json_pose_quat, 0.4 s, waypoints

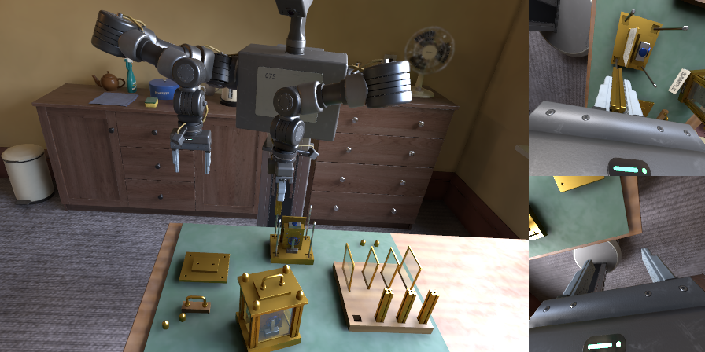R 399 -238 238, 0 0 -100, 20 -98 0, 80. L 402 38 199, 0 0 -100, 98 21 0, 18. Base. Camera 1280 122 765, -86 -13 -50, -19 98 7
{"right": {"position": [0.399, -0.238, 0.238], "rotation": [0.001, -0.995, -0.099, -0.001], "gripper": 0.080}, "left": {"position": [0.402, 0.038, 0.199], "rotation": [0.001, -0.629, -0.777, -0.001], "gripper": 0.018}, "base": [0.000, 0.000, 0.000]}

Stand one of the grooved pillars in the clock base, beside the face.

{"right": {"position": [0.399, -0.239, 0.238]}, "left": {"position": [0.402, 0.038, 0.139], "rotation": [0.001, -0.630, -0.777, -0.001], "gripper": 0.000}}
